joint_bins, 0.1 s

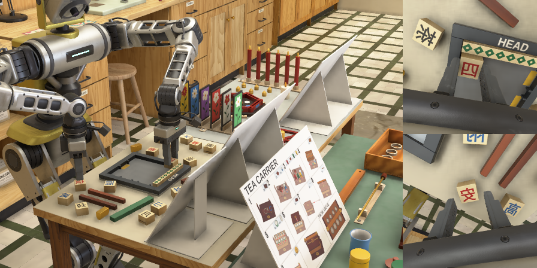R joints 108 61 -126 136 -98 70 24, 299 -220 58, -1 0 -100, 76 -65 -1, 43. L joints 101 11 -119 87 -77 64 76, 451 21 47, 1 0 -100, 10 -99 0, 31. Torso joints 378. Base. Camera 1509 -1317 879, -53 75 -40, 82 58 0

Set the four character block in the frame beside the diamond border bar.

128 128 128 128 128 128 128 99 127 128 127 127 127 127 128 53 128 128 128 128
